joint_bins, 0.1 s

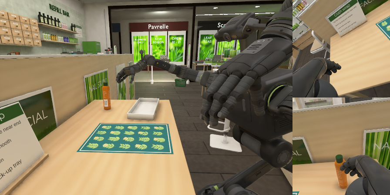R joints 124 82 -89 97 -92 51 -118, 598 -422 189, 41 56 -72, 85 -51 8, 80, tips 15 -1 124, 21 94 125, 4 94 125, -12 95 122, -28 96 107. L joints 148 76 -88 116 95 -97 41, 429 338 238, 0 0 -100, -100 0 0, 96, tips 15 12 123, 21 -106 124, 4 -106 125, -13 -107 122, -28 -104 102. Torso joints 126. Base. Camera 649 594 350, -18 -95 -26, -98 19 -1

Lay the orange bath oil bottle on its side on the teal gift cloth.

120 129 126 120 133 112 129 212 128 128 128 128 128 128 128 128 128 128 128 128 128 128 128 128 128 128 128 128 128 128 255 128 128 128 128 128 128 128 128 128 128 128 128 128 128 128 128 128 128 128
